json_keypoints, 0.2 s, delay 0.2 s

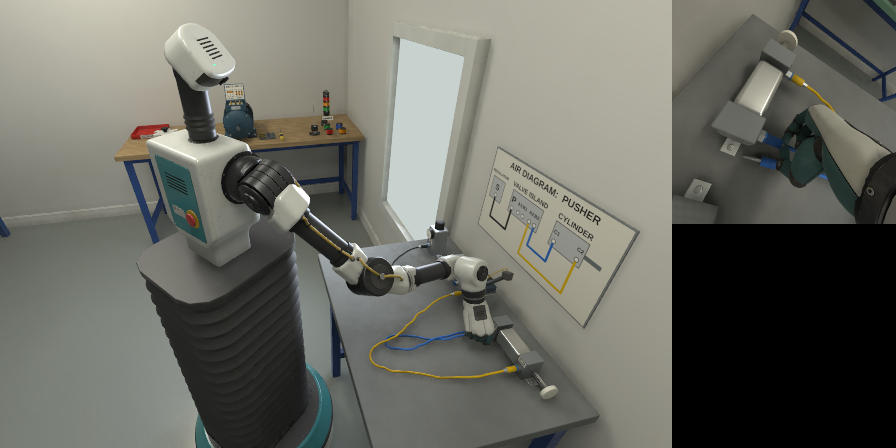R 365 -636 26, 26 10 -96, -68 -69 -26, 0, tips 16 37 106, 19 54 108, 7 45 63, -10 43 56, -22 42 51. Base. Camera -447 -730 892, 66 51 -55, 61 -79 -1
{"arm": {"points": [332.9, -647.8, 141.4, 371.4, -629.3, 28.9, 357.9, -643.1, 23.7], "thumb": [15.6, 36.9, 106.4], "index": [18.8, 54.1, 108.0], "middle": [6.6, 44.7, 62.6], "ring": [-10.3, 42.9, 55.7], "little": [-22.0, 42.2, 50.6]}, "base": [0.0, 0.0, 0.000]}

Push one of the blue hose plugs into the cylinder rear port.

{"arm": {"points": [340.5, -653.6, 148.1, 379.9, -636.0, 35.7, 366.5, -649.9, 30.6], "thumb": [19.9, 55.6, 94.4], "index": [22.9, 36.3, 95.1], "middle": [6.6, 44.8, 62.6], "ring": [-10.5, 43.2, 55.6], "little": [-21.5, 41.7, 50.9]}}
